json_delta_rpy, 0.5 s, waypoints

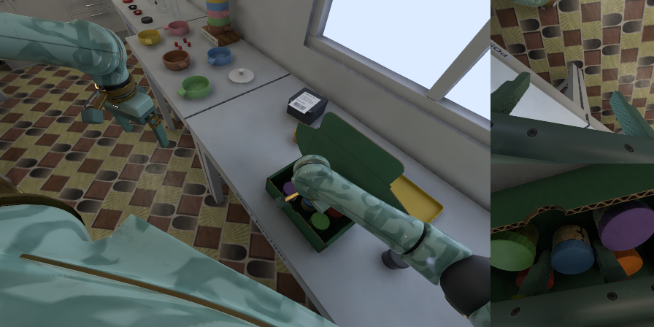R 442 -32 37, 29 -17 -94, 50 87 0, 56. L 328 419 219, 0 0 -100, 0 100 0, 110. Base. Camera 118 32 602, 52 25 -82, 44 -90 0

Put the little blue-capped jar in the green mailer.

{"right": {"position": {"x": 0.2, "y": 0.5, "z": 24.0}, "rotation": {"roll": 0.0, "pitch": -0.2, "yaw": 0.0}}, "left": {"position": {"x": 0.2, "y": 0.0, "z": -0.2}}}
